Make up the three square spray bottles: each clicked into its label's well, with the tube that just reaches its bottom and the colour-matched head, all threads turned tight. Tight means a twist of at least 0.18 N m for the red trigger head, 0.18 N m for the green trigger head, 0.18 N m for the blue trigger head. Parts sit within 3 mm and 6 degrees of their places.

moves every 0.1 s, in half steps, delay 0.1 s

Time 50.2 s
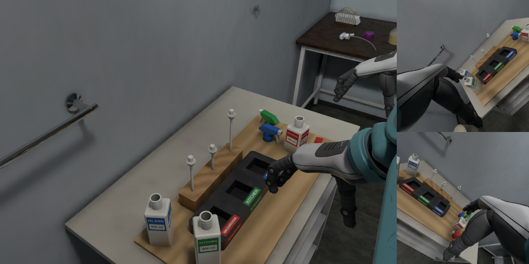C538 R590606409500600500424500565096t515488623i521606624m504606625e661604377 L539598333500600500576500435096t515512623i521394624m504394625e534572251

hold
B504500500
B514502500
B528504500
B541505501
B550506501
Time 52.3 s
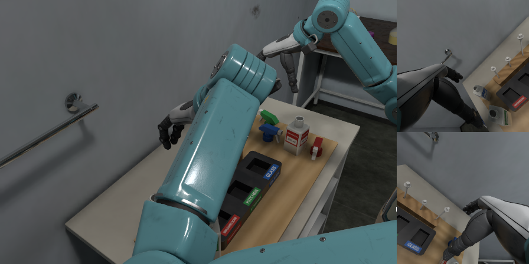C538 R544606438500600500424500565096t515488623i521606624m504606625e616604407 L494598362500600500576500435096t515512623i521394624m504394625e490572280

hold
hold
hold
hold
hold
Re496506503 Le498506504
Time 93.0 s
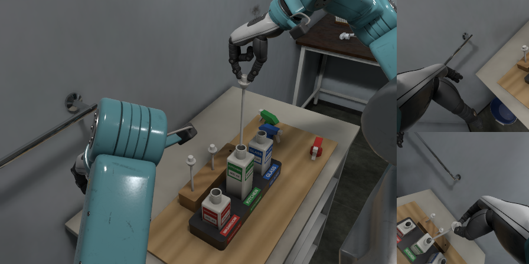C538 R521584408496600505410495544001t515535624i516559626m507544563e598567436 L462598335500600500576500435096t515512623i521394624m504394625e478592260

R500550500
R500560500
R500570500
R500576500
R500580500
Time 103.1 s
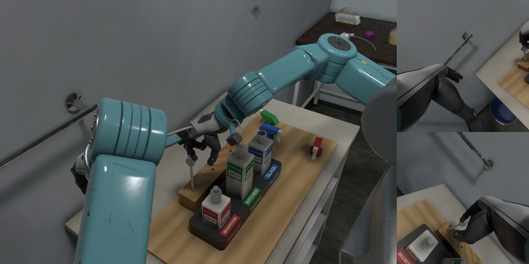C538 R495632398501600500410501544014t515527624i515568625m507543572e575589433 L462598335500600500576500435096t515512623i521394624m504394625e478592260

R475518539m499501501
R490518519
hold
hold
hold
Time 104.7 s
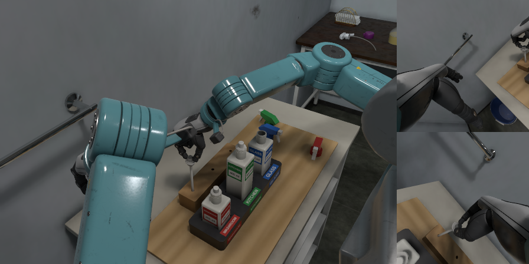C538 R489640407500600500410500544003t515533624i516559626m506543574e574594434 L462598335500600500576500435096t515512623i521394624m504394625e478592260

Rt501504499i501495498m500500499
Rt501507498i501493497m501500497
hold
R500498500t500509498i501492498m500500497
R500488500m500500497
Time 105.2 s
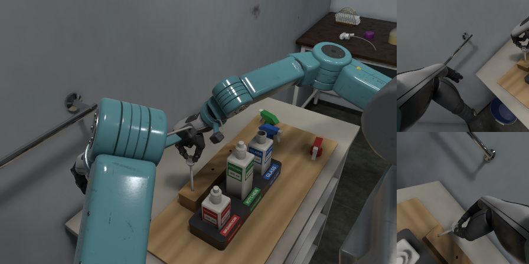C538 R489640408500600500410500544002t515533624i516558625m507544572e574594434 L462598335500600500576500435096t515512623i521394624m504394625e478592260

R500472500m500500497
R500454500t501507498m500500497
R502442502
R503434504m500500497e503464490
R507430505e511460493
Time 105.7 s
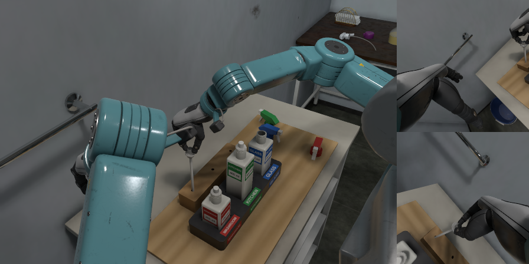C538 R489631408500600500410500544002t515534625i516558626m506544567e575590433 L462598335500600500576500435096t515512623i521394624m504394625e478592260

R525422513
R544420522t501508498m500501498
R561422530
R570430533502500498500
R576436536
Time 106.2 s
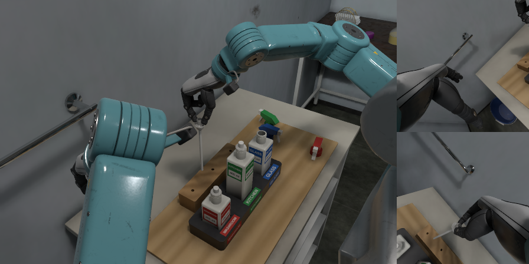C538 R497611412499600500410500544003t515534625i516557626m507545564e583581435 L462598335500600500576500435096t515512623i521394624m504394625e478592260

R580442538e569476527
R584446541
R586452541
R586458541502500498500
R585466543
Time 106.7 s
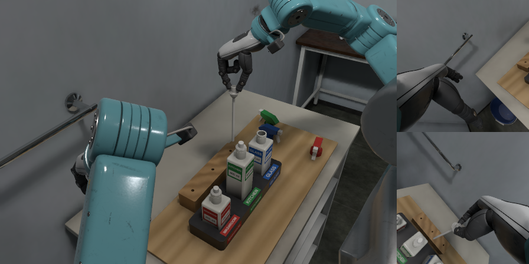C538 R521595423500600501410499544003t515534625i516558626m507545564e605576444 L462598335500600500576500435096t515512623i521394624m504394625e478592260

R580486538
R568508533e566514518
R542524521
R517526508
R502518500
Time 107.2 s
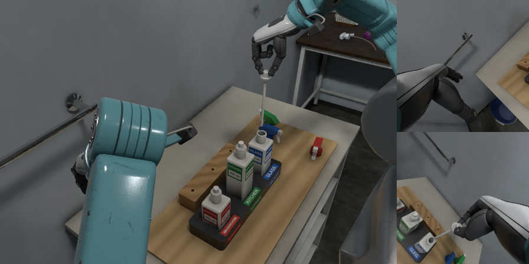C538 R538594431500600502410499544003t515534625i516558626m507545564e618579448 L462598335500600500576500435096t515512623i521394624m504394625e478592260

R500506500
hold
R500500500
R498502500
R498510500
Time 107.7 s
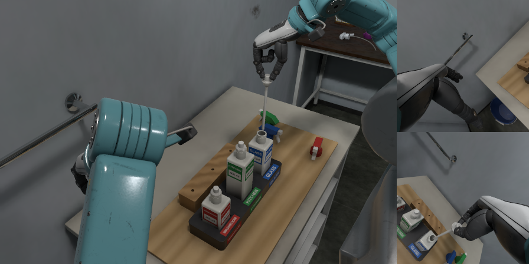C538 R538596432500600502410500544003t515534625i516558626m507545564e619580449 L462598335500600500576500435096t515512623i521394624m504394625e478592260

R498520500498500502500
R500532500
R500540500
R500552500
R500564500
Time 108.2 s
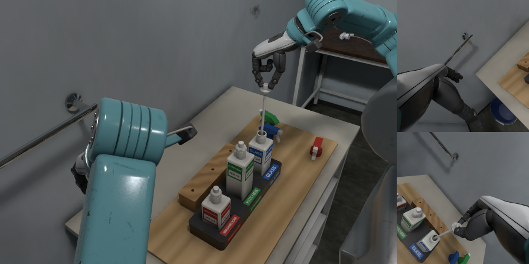C538 R538604431500600501410499544003t515534625i516558626m507545564e620583450 L462598335500600500576500435096t515512623i521394624m504394625e478592260

R500572500
R500578500
R500580500e511530507
R500578500e509528505
R500570498e509530507
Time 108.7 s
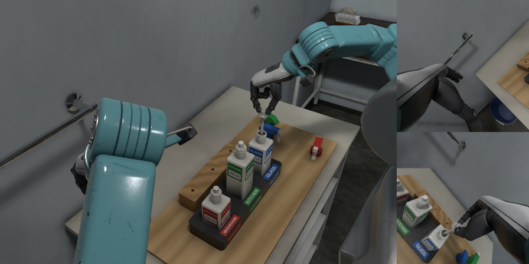C538 R538626432500600501410499544003t515534625i516558626m507545564e624593453 L462598335500600500576500435096t515512623i521394624m504394625e478592260

R500562498e503526504
R500546500
R500530500t501506498i501495498
R500518500t500502499i500498499
R500508500t500499500i500501500
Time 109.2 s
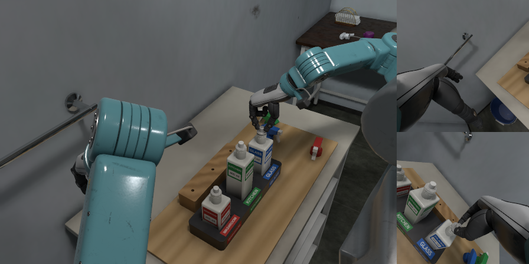C538 R538637431500600501410499544003t515534624i516558626m507545564e625598454 L462598335500600500576500435096t515512623i521394624m504394625e478592260

R500504500t500499500i500501500
Rt500498500i500502500
R500500500t500498500i499502500
Rt500495500i499507500m500500502
Rt500494500i499508500m500498504
Rt500496500m500499503
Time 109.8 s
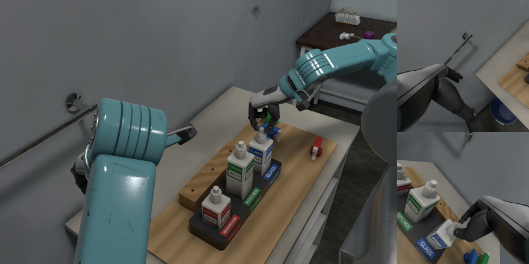C538 R538638431500600501410499544008t515530625i515562626m507545564e625599454 L462598335500600500576500435096t515512623i521394624m504394625e478592260

Ri500502500m500498505
Rm500498504
R500490500m500499504
R500478500
R500472500m500501502
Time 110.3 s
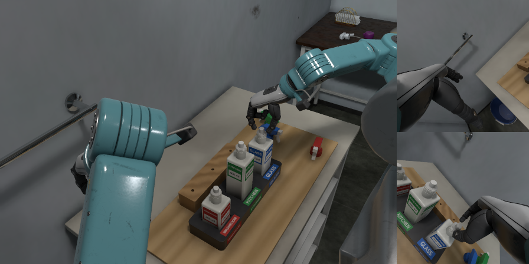C538 R538637431500600501410499544014t515526625i515568626m507542571e625598454 L462598335500600500576500435096t515512623i521394624m504394625e478592260

R500470500
R500478500m500501502
hold
hold
hold
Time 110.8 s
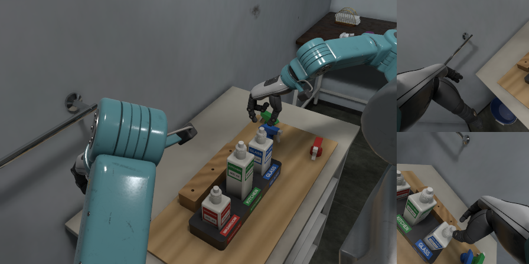C538 R538631431500600501410499544014t515526625i515567626m507543574e624596454 L462598335500600500576500435096t515512623i521394624m504394625e478592260

Rt500498500i500503500m499500502
Rt500489502i500514502m499502516
Rt500475501i501526501m498520539
Rt501471499i504528499m497544546
Rt501473497i504522497m498552532
Ri505514497m500539512
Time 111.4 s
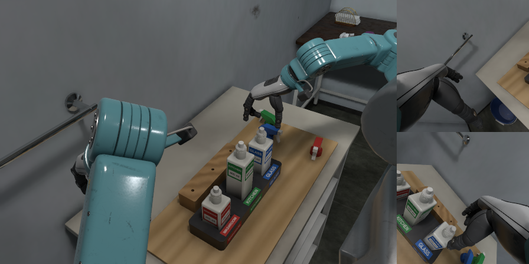C538 R538631431500600501410499544069t515500625i517596627m504572621e624596454 L462598335500600500576500435096t515512623i521394624m504394625e478592260

Rm501524501
hold
hold
R511506505t500505501i500499500m500499500
R527516513t500511501i500494501m500492500
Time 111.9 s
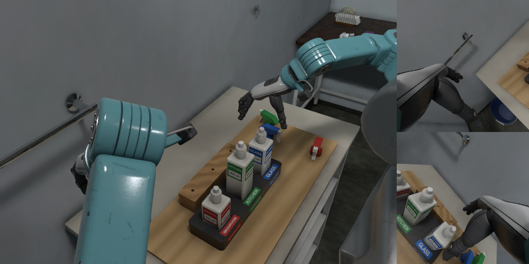C538 R538631432500600501410499544096t516489623i521605624m504605625e625596454 L461598335500600500576500435096t515512623i521394624m504394625e478592260

R550532522t500516501i500488501m500488500
R571546531t499513500i500486501m500488500
R582552538500502500500t499512500i500488500m500488500
R588556539t500513500i500488500m500488500
R588558539t500514500i500489500m500488500
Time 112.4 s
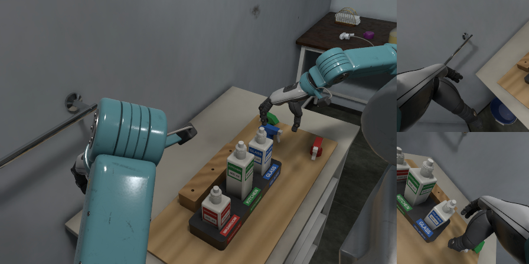C538 R554642439499600501410499544065t515508624i521588625m504588625e642603453 L462598335500600500576500435096t515512623i521394624m504394625e478592260

R588558539498502498500t500512500i500488500m500488500
R588556541t500508500i500488500m500488500
R588556539498502500500t500501500i500498500m500499500
R586554539i500498500m500499500
R578548536i500499500m500499500e570510440
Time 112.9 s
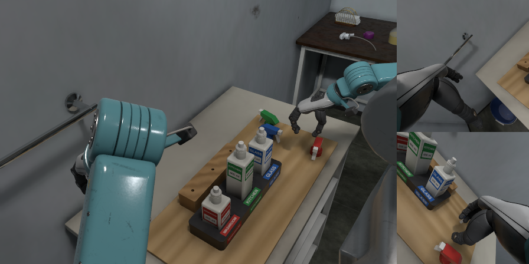C538 R578657449500600500411500546039t515521624i521574626m504575625e670610440 L462598335500600500576500435096t515512623i521394624m504394625e478592260

R557536527500502500500t500503499i500495499m500496499
R536522517t500502500i500497500m500498500
R519512508t500502500
R506504503t500505500i500497500m500499500
Rt500501500i500499500m499500500
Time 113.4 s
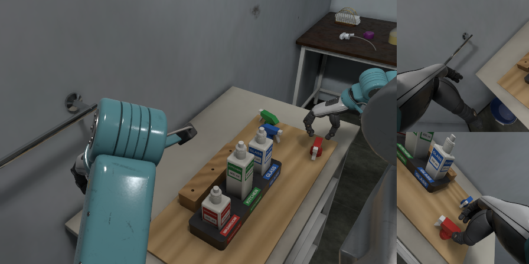C538 R589664455499600500411499546034t515522624i521571625m504572625e682611429 L462598335500600500576500435096t515512623i521394624m504394625e478592260

Ri500501500m500499500
R500502500t500501500i500498500m500498500
R498514500t500504500i500495500m500495500
R498528498500502498500
R500534498t500504500i500495500m500495500
R500530500t500504500i500495500m500495500
